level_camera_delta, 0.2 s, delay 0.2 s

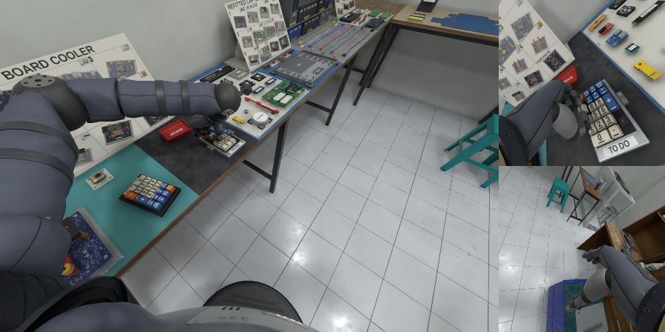R 701 328 -127, 0 100 0, 92 0 39, 96, tips 15 -12 123, 21 106 124, 4 106 125, -13 107 122, -28 104 102. L -128 449 478, 0 100 0, 78 0 -62, 5, tips 18 -32 106, 19 -60 108, 6 -45 64, -10 -41 57, -22 -41 52. Base. Camera 1335, 0 78 62, 100 0 0

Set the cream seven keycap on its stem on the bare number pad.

L500508498500500500495t500498498i501504498m500500500r500500500l501500500 B500500500
